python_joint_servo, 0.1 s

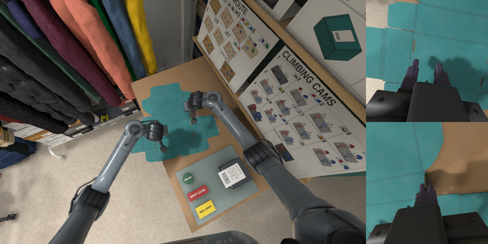R joints 33 10 -32 64 -49 -62 73, 595 -107 63, 29 8 -95, 6 -100 -6, 2. L joints 22 14 -37 90 -68 -75 107, 473 79 81, 30 0 -95, 3 -100 1, 33. Torso joints 768. Base. Head -9 69. Camera 215 -8 855, 36 -5 -93, -15 -99 0
right.servo_j([0.571, 0.180, -0.558, 1.122, -0.849, -1.079, 1.268])
right.gripper.move(0.002)
left.servo_j([0.383, 0.246, -0.654, 1.564, -1.193, -1.316, 1.870])
left.gripper.move(0.033)
torso.move(0.768)
base.move(0.000, 0.000, 0.000)
head.move(-0.151, 1.201)

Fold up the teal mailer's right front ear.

right.servo_j([0.583, 0.172, -0.574, 1.106, -0.858, -1.065, 1.237])
right.gripper.move(0.000)
left.servo_j([0.367, 0.245, -0.681, 1.556, -1.137, -1.334, 1.900])
left.gripper.move(0.030)
head.move(-0.150, 1.200)
